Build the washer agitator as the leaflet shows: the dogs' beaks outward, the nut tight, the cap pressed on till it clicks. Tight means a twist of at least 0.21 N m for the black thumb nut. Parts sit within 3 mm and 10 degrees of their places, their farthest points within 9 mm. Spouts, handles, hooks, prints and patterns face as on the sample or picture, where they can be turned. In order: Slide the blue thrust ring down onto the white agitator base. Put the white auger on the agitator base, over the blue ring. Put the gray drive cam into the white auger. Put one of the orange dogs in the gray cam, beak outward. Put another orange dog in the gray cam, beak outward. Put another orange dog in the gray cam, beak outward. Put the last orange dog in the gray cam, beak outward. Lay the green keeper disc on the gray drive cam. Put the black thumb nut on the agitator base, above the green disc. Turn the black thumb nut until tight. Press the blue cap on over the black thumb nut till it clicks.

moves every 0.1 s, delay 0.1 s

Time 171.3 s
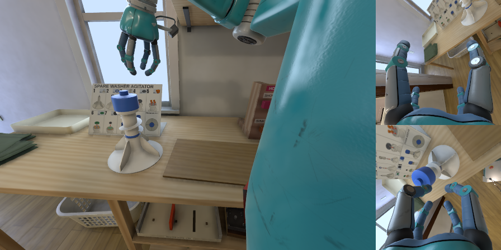C525 R465503348470592524482519404038t500474623i526500623m500526623r474500623e546474360 L400479219471548583596515524126t500573623i573500623m500427623r427500623e423461103 E443526

done
